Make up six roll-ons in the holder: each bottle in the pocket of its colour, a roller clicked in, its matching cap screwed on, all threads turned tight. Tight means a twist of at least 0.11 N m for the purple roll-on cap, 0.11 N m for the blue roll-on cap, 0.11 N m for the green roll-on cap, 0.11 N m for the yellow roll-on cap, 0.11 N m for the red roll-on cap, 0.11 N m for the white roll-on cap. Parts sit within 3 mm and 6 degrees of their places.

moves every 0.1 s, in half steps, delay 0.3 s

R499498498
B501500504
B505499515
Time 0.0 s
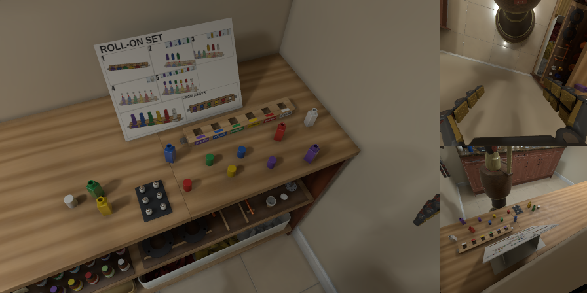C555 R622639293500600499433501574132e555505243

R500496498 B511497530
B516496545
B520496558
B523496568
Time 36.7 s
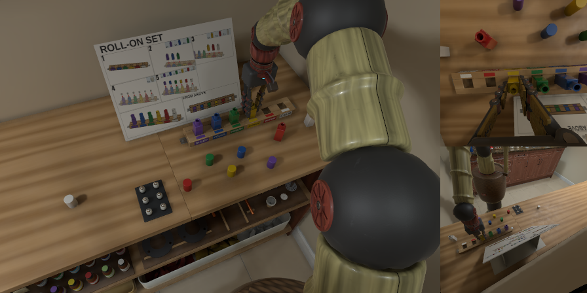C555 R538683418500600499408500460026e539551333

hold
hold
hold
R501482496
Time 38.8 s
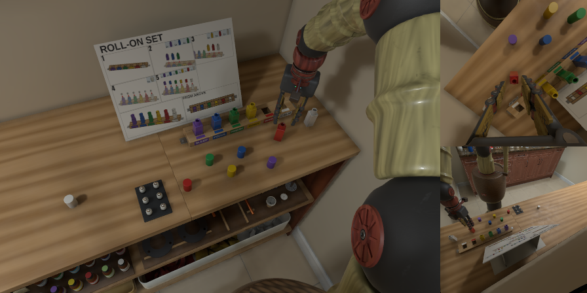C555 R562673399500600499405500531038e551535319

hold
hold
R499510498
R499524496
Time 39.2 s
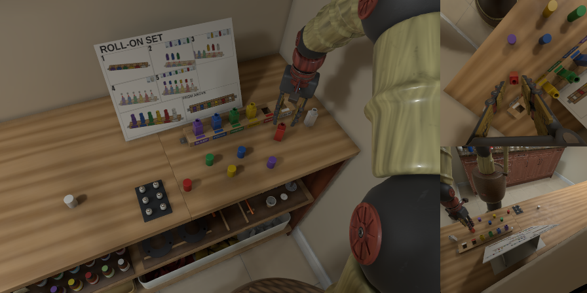C555 R562673399500600499405500532038e551535319

R499540496
R501544496
R501538496
R501526496500500500477
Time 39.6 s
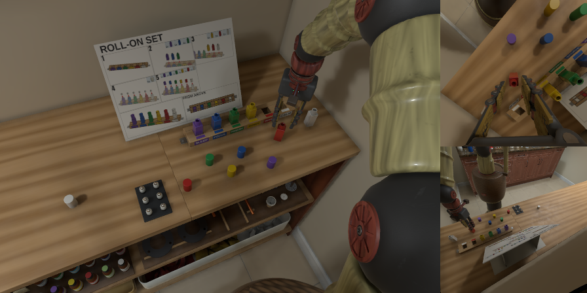C555 R561677399500600499405500532038e551536320

R500512498
R500504498
R500500498
hold
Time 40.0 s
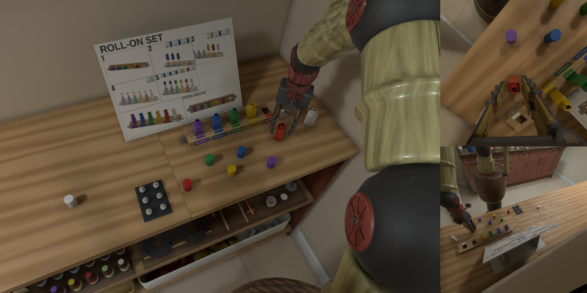C555 R561685399500600499405500532038e552541323

hold
hold
hold
hold
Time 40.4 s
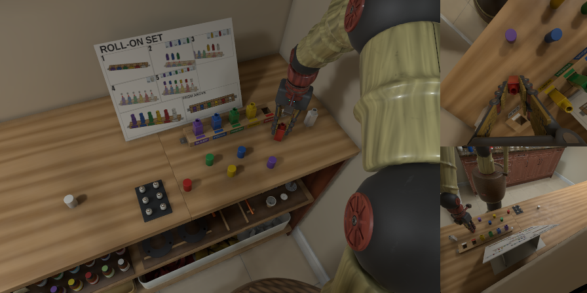C555 R561685399500600499405500532026e552542324

R500484498502496500500
R500472500502490500500
R497458512500478500500
R494456523500470500500
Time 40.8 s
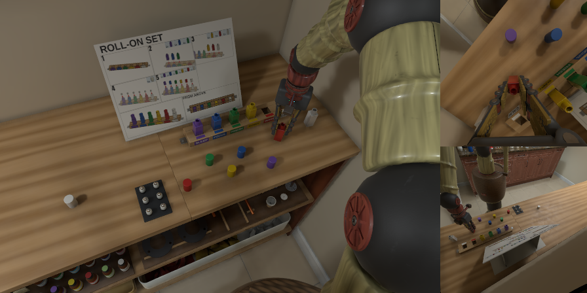C555 R561685399500600499405500531025e552542324

R489460536500464500500
R485472542500464500500
R484480547500464500500
R484486547500464500500
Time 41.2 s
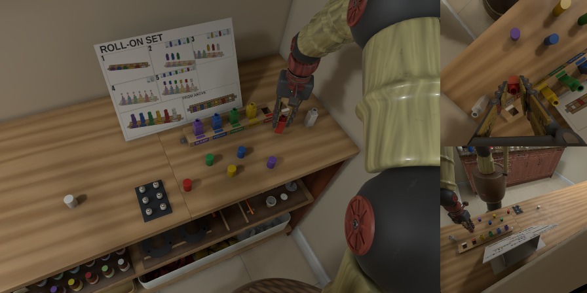C555 R560679402500600499402500518025e551539323

R483488549502464500500
R484490547502464500500
R484494547502464500500
R487500544502466500500
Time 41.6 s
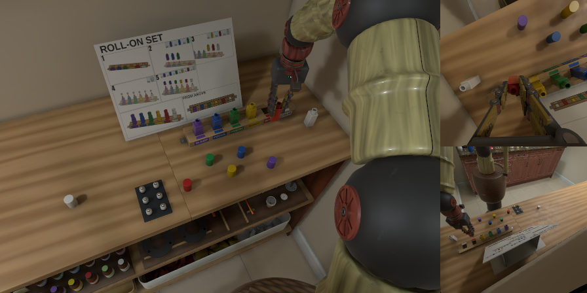C555 R557675413500600498401500489025e549543327

R490508530502474500500
R497514514502482500500
R500508500
hold
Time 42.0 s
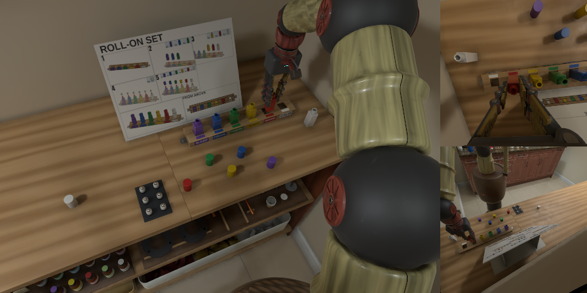C555 R553675423500600499406500465025e547549332

hold
hold
R500502498
R500506498
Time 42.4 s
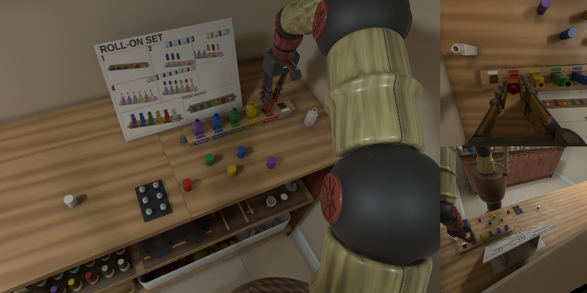C555 R553677424500600500409500460025e547551334

R500510498
R500510498
R501516496
R501518496
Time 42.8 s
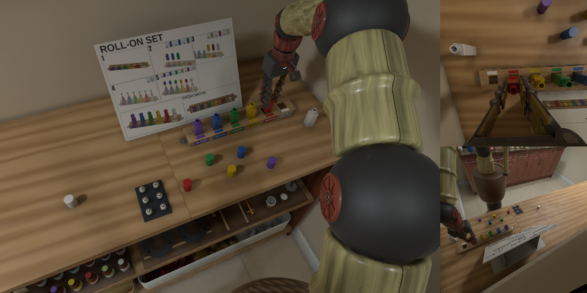C555 R553678424500600499408500460025e547552334

R501518496
R500510498
hold
hold
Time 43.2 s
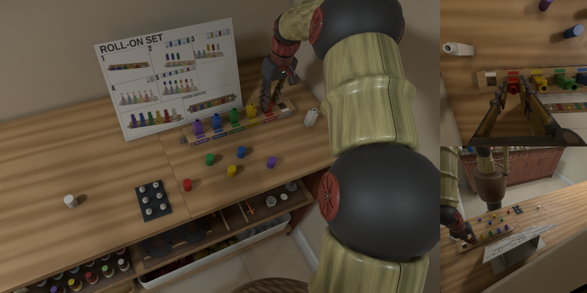C555 R553682424500600499408500460025e547554335

R501496496500500500513
hold
hold
hold
hold
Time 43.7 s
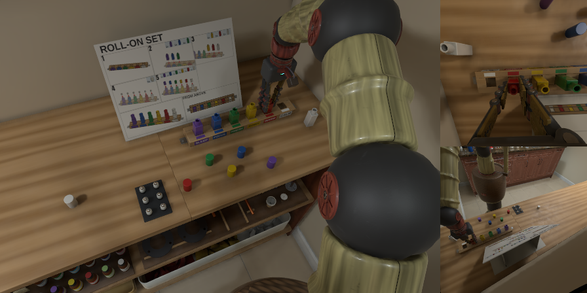C555 R553683424500600499408500460025e547555336

hold
hold
hold
R501484496
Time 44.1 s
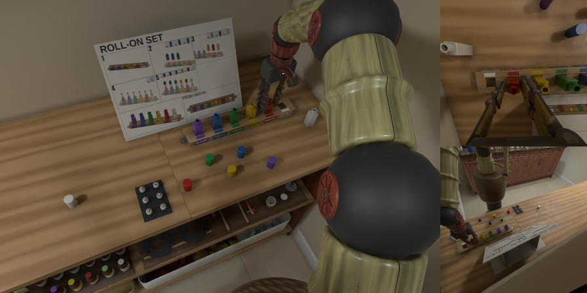C555 R553683424500600499408500460038e547555336

R503468497
R509440496500502500500
R518422492500504500500
R540414490500506500500
R562426483500508500500
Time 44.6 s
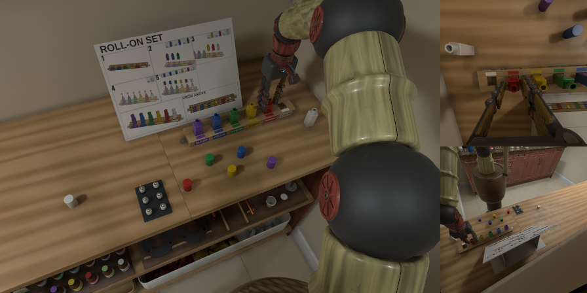C555 R553680424500600499408500460038e547553335

R588456479500508502500
R601484478500508502500
R605510475498510500500
R601522476499510498500
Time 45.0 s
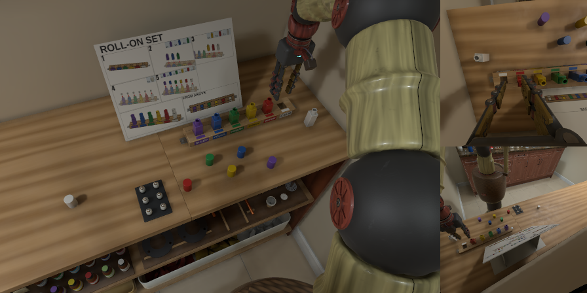C555 R562664422500600500407500464038e551544330

R586528479500508498500
R569528482500506498500
R540524488
R518520494500502500500
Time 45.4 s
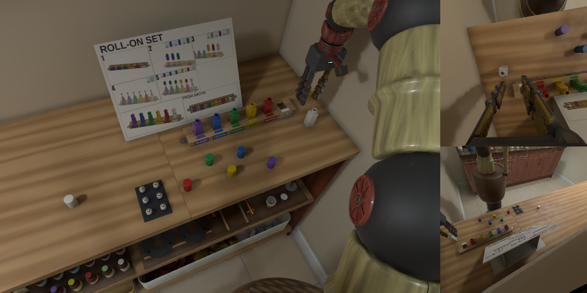C555 R583667417500600499404499470038e561544328

R505510497
hold
hold
R501496496
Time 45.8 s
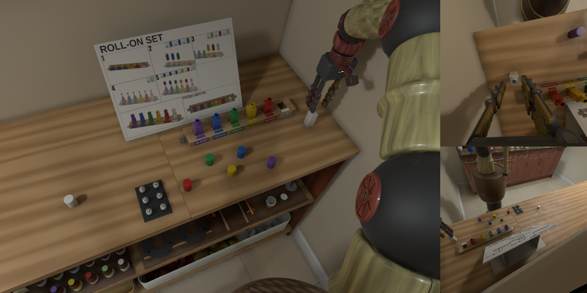C555 R591673416500600499404499473038e566548329

R501500496
R499512498
R499524498
R499538498
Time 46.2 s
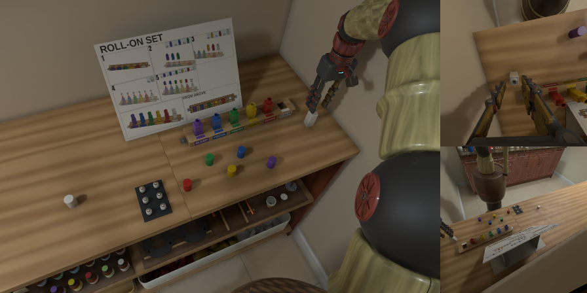C555 R591673416500600499404499473038e566548329

R500544498
R501540496
R501528496502500500477
R501512496
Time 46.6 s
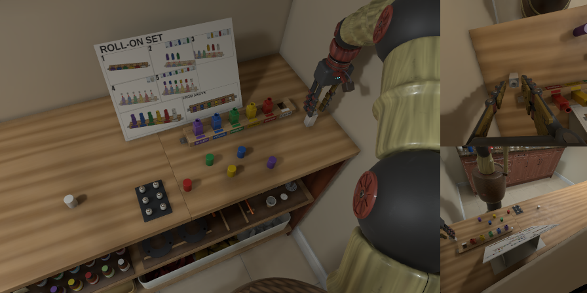C555 R590678416500600499404500473038e566551330

R501504494
hold
R500498498
R500498498
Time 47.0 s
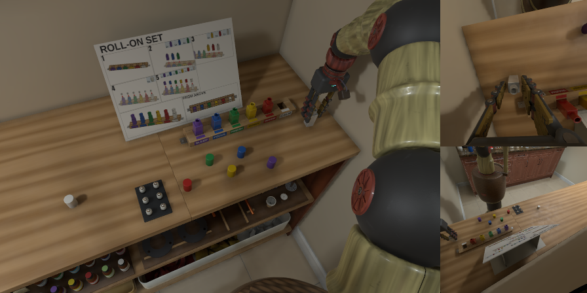C555 R590685416500600499404499473038e567554332

hold
hold
hold
R500484498
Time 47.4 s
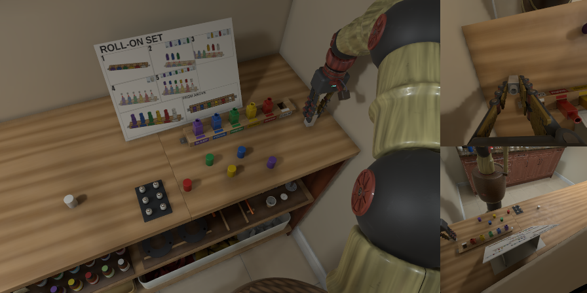C555 R590685416500600499404499473026e567555332

R496470501500498500500
R476450512500494498500
R452444527500490500500
R429452544500488500500
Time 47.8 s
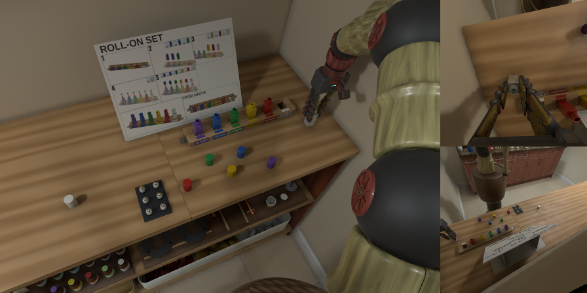C555 R590684416500600499404499473025e567554332

R417472549498486500500
R422488548500488500500
R436496539501490502500
R463504522501494502500
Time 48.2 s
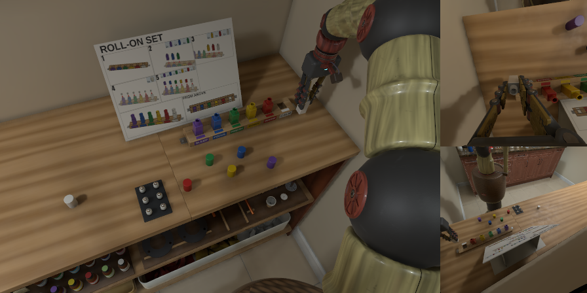C555 R579675423500600499406500466025e562552333

R484510506
R499510498
hold
hold
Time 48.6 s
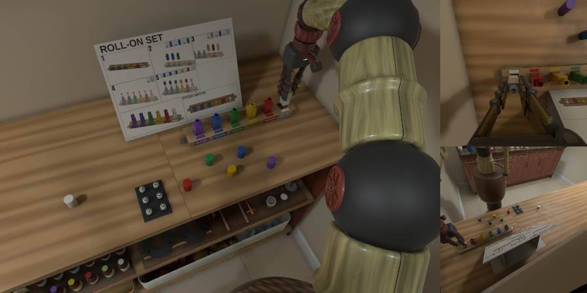C555 R568675430500600498408500460025e555556337

hold
hold
R499500498
R499506498
R500512498
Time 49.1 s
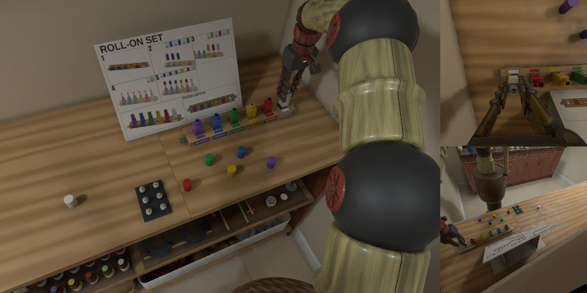C555 R568677430500600499408499460025e555557338

R500514498
R501516496
R501518496
R501516496
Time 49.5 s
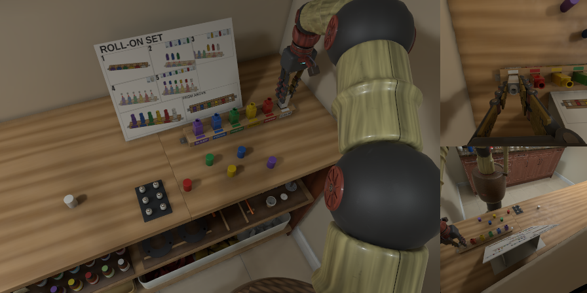C555 R567679431500600499408499460025e555559338

R500508498
R500500498
hold
R501498496
